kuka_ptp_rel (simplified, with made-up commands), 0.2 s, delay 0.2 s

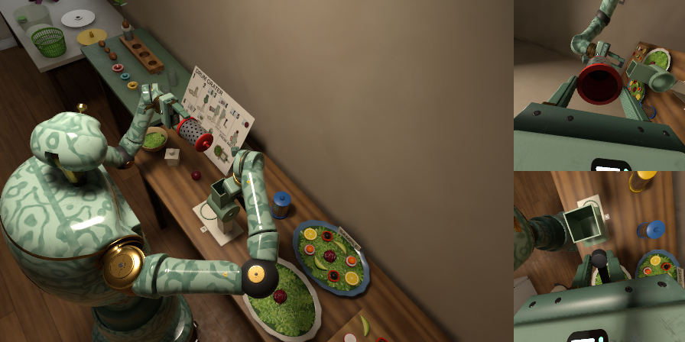R joints 109 48 -86 110 -105 105 124, 441 -163 326, 1 24 -97, 100 -6 -1, 27. L joints 36 13 6 119 133 -101 -84, 426 107 411, 8 -100 4, -11 -5 -99, 77. Torso joints 344. Base. Camera 72 -656 1275, 40 45 -80, 79 -61 5

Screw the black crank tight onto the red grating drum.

R: PTP_REL {A1 -10.27, A2 6.30, A3 3.38, A4 -1.18, A5 10.37, A6 -11.51, A7 -16.95}
R: GRIP(13.5)
L: PTP_REL {A1 -3.90, A2 -0.16, A3 -1.39, A4 -2.74, A5 1.05, A6 -1.53, A7 -0.09}
L: GRIP(61.7)
